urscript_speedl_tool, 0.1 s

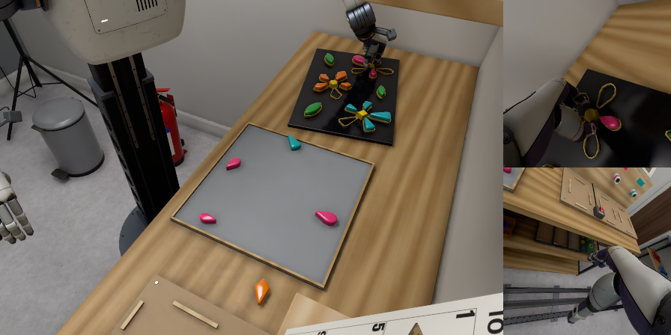R -509 639 475, 0 100 0, 60 0 -80, 96, tips 15 -12 123, 21 106 124, 4 106 125, -13 107 122, -28 104 102. L 398 692 1132, -1 100 0, -74 -1 -67, 13, tips 15 -27 123, 16 -65 124, 7 -45 63, -10 -42 56, -22 -42 51. Base. Camera 724, -1 73 69, 100 2 0

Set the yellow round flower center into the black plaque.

speedl(in_tool([0.000, 0.000, 0.000, 0.00, 0.00, 0.00]), a=5) # right
rq_move(0) # right
set_thumb([0.000, 0.000, 0.000]) # right
set_index([0.000, 0.000, 0.000]) # right
set_middle([0.000, 0.000, 0.000]) # right
set_ring([0.000, 0.000, 0.000]) # right
set_little([0.000, 0.000, 0.000]) # right
speedl(in_tool([0.000, 0.000, -0.039, 0.00, 0.00, 0.00]), a=5) # left
rq_move(204) # left
set_thumb([0.000, 0.000, 0.000]) # left
set_index([-0.009, -0.010, 0.000]) # left
set_middle([0.000, 0.000, 0.000]) # left
set_ring([0.000, 0.000, 0.000]) # left
set_little([0.000, 0.000, 0.000]) # left
set_base([0.000, 0.000, 0.00])
